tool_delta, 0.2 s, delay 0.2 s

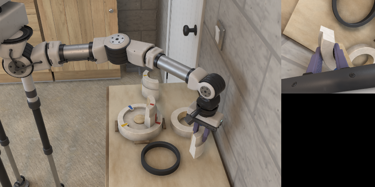R 205 824 798, -4 100 4, -81 -5 58, 25. Base. Camera 971, 0 62 78, 100 0 0

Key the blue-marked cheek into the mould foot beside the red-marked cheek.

R481565451500502454475 B500500500
